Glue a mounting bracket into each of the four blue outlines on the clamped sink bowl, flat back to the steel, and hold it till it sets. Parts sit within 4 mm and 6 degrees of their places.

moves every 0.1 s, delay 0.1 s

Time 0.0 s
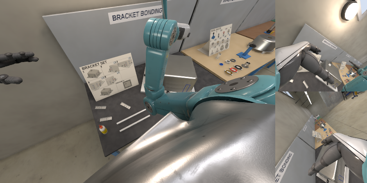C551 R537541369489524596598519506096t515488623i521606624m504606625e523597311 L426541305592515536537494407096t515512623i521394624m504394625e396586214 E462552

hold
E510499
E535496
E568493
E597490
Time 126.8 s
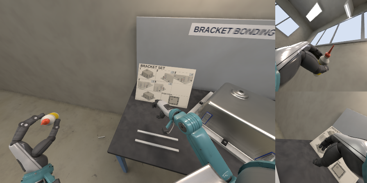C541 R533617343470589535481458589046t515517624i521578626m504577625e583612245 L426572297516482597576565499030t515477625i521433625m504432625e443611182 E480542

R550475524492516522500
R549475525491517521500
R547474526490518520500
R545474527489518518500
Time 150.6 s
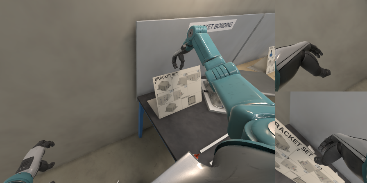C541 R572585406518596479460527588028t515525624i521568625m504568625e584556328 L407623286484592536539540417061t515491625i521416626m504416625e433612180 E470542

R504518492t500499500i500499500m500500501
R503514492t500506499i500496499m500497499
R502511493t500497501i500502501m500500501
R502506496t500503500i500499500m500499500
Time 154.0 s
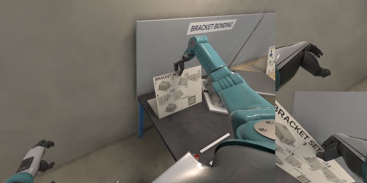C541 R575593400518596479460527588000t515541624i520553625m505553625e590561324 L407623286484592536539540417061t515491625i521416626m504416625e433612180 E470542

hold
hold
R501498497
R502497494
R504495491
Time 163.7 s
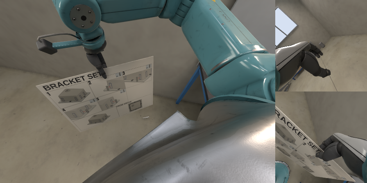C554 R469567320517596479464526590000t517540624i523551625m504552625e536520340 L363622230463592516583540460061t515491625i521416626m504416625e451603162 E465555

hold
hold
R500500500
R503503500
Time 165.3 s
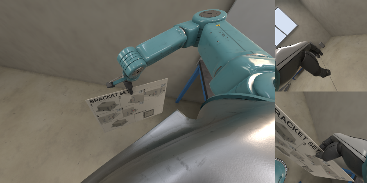C554 R496607324516596478469526592000t517540624i523551625m504552625e563542342 L363622230463592516583540460061t515491625i521416626m504416625e451603162 E465555

R529542504e528518492
R529542504500502500500e526517491
R529542504500502500500e524516490
R529542505500502500500e523514490
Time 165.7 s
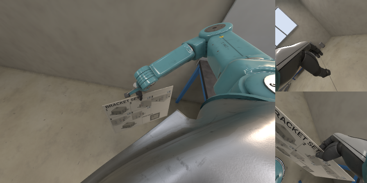C554 R508626326515596477472526592000t517540624i523551625m504552625e574550339 L363622230463592516583540460061t515491625i521416626m504416625e451603162 E465555

R529542505500502500500e520513490
R529542504500502500500e518512490
R528541504e515512490
R528541505500502500500e512512491
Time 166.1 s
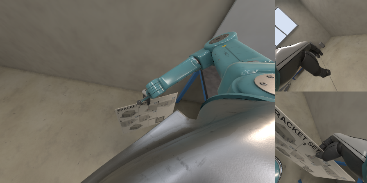C554 R521644327515596477474527593000t517540624i523551625m504552625e582555334 L363622230463592516583540460061t515491625i521416626m504416625e451603162 E465555

R529542505e509512492
R528540504500502500500e507511493
R526537504e504512493
R522531503500501501500e502511494
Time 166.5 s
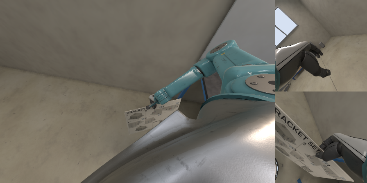C554 R533662329514596476477527593000t517540624i523551625m504552625e585561331 L363622230463592516583540460061t515491625i521416626m504416625e451603162 E465555

R517525502
R512517502500501500500
R508511502
hold
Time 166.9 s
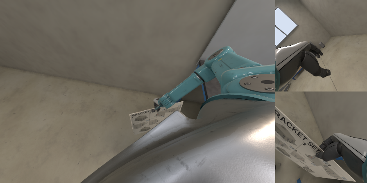C554 R540673330514596476478527594000t517540624i523551625m504552625e585564330 L363622230463592516583540460061t515491625i521416626m504416625e451603162 E465555

hold
R500499500
hold
hold
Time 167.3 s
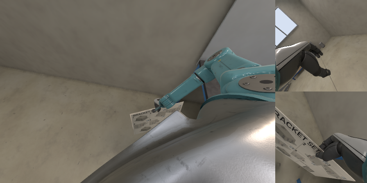C554 R540674330514596476478527594000t517540624i523551625m504552625e585564330 L363622230463592516583540460061t515491625i521416626m504416625e451603162 E465555

hold
hold
R500500501
hold
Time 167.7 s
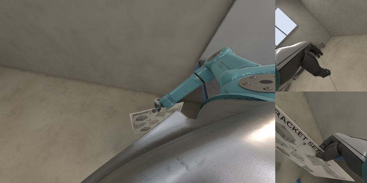C554 R540674330514596476478527594000t517540624i523551625m504552625e585564330 L363622230463592516583540460061t515491625i521416626m504416625e451603162 E465555

hold
hold
hold
Re509506492
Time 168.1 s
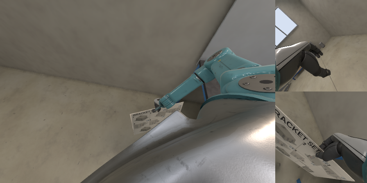C554 R541674331514596476478527594000t517540624i523551625m504552625e585564330 L363622230463592516583540460061t515491625i521416626m504416625e451603162 E465555

Re515510487
Re514510486
Re512509487
R500499500e511508487
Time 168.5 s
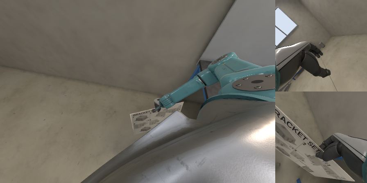C554 R540674330514596476478527594000t517540624i523551625m504552625e589567325 L363621230463592516583540460061t515491625i521416626m504416625e451603162 E465555

Re510509487
Re510509487
Re509509486
R500499500e509509486
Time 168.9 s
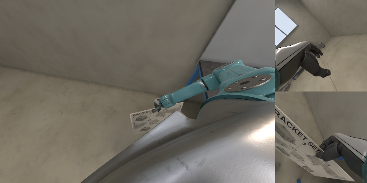C554 R540674330514596476478527594000t517540624i523551625m504552625e594571320 L363622230463592516583540460061t515491625i521416626m504416625e451603162 E465555

Re508509485
Re508510485
Re507510484
R500499500501500500500e506511483
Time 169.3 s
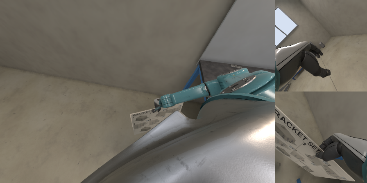C554 R541673330514596475478527594000t517540624i523551625m504552625e598576312 L363622230463592516583540460061t515491625i521416626m504416625e451603162 E465555

R500499500e506512481
Re505513480
Re504512481
hold
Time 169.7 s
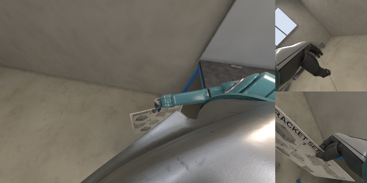C554 R541674330514596476478526594000t517540624i523551625m504552625e600582303 L363622230463592516583540460061t515491625i521416626m504416625e451603162 E465555

hold
hold
hold
L500501500
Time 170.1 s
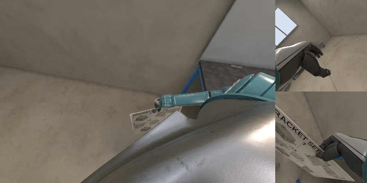C554 R541674330514596476478526594000t517540624i523551625m504552625e600582303 L363622230463592516583540460061t515491625i521416626m504416625e451603162 E465555

R500502500e500505496 L500503500
R500506500e501510495 L500507500e502507503
R500511499e501513496 L500511500e503512504
R500514500e501516498 L500515500e502515503
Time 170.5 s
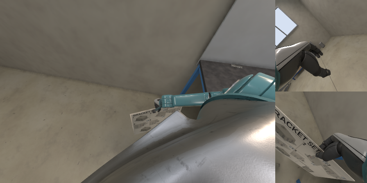C554 R541674330514596476478526594000t517540624i523551625m504552625e601584300 L363622230463592516583540460061t515491625i521416626m504416625e452604163 E465555

R500517500499500500500e501520498 L500518500e502518502
R500521499e500523497 L500522500e502520503
R500524500e499524497 L500525500e503520503
R500526500e498525497 L500527500e504520504
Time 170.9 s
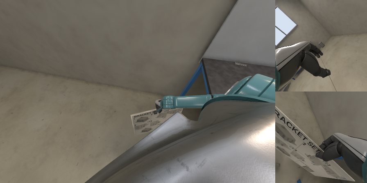C554 R543674327514596475478527594000t517540624i523551625m504552625e602585297 L365622228463592516583540460061t515491625i521416626m504416625e455604161 E465555

R500524500e499523498 L500525500e503520503
R500522500e499522499 L500523500499500500500e502519502
R500521500e499521499 L500522500e501518502
R500519500e500520500 L500520499e501518502
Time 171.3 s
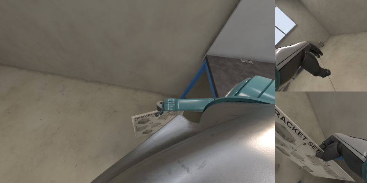C554 R545676324514596475478527594000t517540624i523551625m504552625e604586293 L367624224463592515583540460061t515491625i521416626m504416625e458603159 E465555

R500519500e500520501 L500520499e501518501
R500521500e500520500 L500521500e501518502
R500520500e499520500 L500521500e501518502
R500520500e499520500 L500521500e501518502
